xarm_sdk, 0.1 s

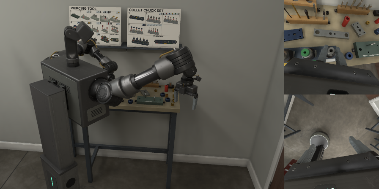R 453 -443 317, 0 0 -100, 0 -100 0, 110. L 590 278 119, 62 26 -74, 39 -92 0, 26. Base. Camera -645 -1126 1032, 65 60 -46, 68 -73 1
right.set_servo_cartesian([452.9, -443.0, 316.6, -180.0, 0.0, 0.0])
right.set_gripper_position(850)
left.set_servo_cartesian([590.1, 278.2, 119.0, -179.9, -42.5, 22.7])
left.set_gripper_position(199)
base.move(0.0, 0.0, 0.0)

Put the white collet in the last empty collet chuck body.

right.set_servo_cartesian([452.7, -442.8, 316.7, -180.0, 0.0, 0.0])
left.set_servo_cartesian([590.1, 278.0, 117.1, -179.9, -42.4, 22.7])
left.set_gripper_position(264)
